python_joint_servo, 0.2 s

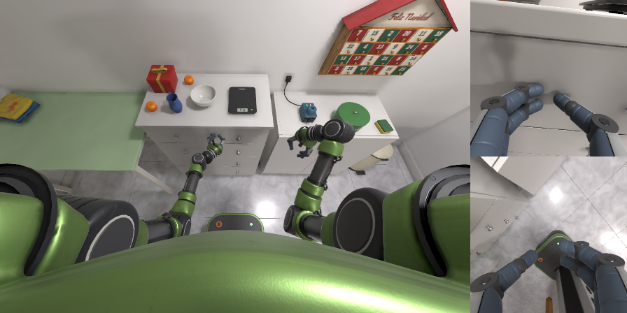R joints 21 1 126 40 -108 128, 444 -291 1023, 0 0 -100, -65 -76 0, 29, tips 0 -24 145, 12 22 146, -12 22 147. L joints -6 -2 76 87 -35 5, 631 116 857, 94 0 -34, 0 -100 0, 12, tips 0 15 145, 12 -14 146, -12 -14 147. Torso joints 699. Base. Head 0 64. Camera 94 0 1683, 43 0 -90, 0 -100 0
right.servo_j([0.374, 0.023, 2.205, 0.696, -1.880, 2.238])
right.gripper.move(0.029)
right.move_thumb(0.000, -0.024, 0.145)
right.move_index(0.012, 0.022, 0.146)
right.move_middle(-0.012, 0.022, 0.147)
left.servo_j([-0.098, -0.038, 1.322, 1.527, -0.609, 0.094])
left.gripper.move(0.012)
left.move_thumb(0.000, 0.015, 0.145)
left.move_index(0.012, -0.014, 0.146)
left.move_middle(-0.012, -0.014, 0.147)
torso.move(0.699)
base.move(0.000, 0.000, 0.000)
head.move(0.002, 1.120)

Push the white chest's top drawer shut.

right.servo_j([0.374, 0.026, 2.200, 0.695, -1.879, 2.238])
right.gripper.move(0.028)
right.move_thumb(0.000, -0.024, 0.146)
left.servo_j([-0.096, -0.019, 1.301, 1.529, -0.613, 0.090])
left.move_index(0.012, -0.014, 0.147)
left.move_middle(-0.012, -0.014, 0.146)
